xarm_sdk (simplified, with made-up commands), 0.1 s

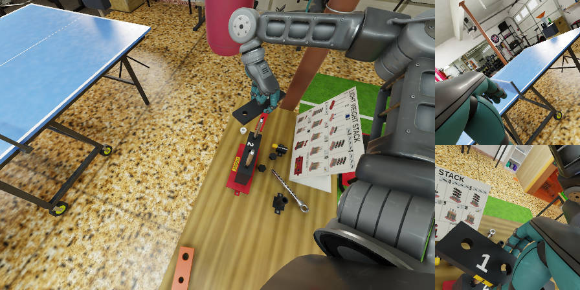R 381 -428 364, 0 0 -100, -99 14 0, 50, tips 14 14 124, 24 78 125, 7 78 125, -11 43 56. L 498 342 366, 39 -1 -92, -92 0 -39, 96, tips 15 12 123, 21 -106 124, 4 -106 125, -13 -107 122. Base. Head -45 60. Camera 207 -47 763, 35 -35 -87, -71 -71 0
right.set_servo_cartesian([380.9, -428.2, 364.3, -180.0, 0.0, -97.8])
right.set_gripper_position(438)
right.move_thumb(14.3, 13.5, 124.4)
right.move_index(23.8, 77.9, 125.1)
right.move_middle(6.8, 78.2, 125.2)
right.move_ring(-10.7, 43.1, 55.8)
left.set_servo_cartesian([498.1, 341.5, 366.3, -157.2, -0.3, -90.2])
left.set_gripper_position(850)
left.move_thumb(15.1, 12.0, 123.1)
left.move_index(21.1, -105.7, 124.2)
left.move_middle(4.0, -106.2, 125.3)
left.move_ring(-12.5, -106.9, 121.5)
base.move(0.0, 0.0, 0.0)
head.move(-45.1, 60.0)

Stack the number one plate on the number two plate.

right.set_servo_cartesian([365.3, -408.4, 368.3, -180.0, 0.0, -87.8])
right.set_gripper_position(309)
right.move_thumb(18.2, 58.5, 109.5)
right.move_index(21.7, 55.6, 120.0)
right.move_middle(5.2, 55.7, 117.7)
right.move_ring(-10.8, 43.2, 55.8)
left.set_servo_cartesian([499.0, 341.0, 366.6, -157.2, -0.3, -90.2])
head.move(-45.2, 60.1)
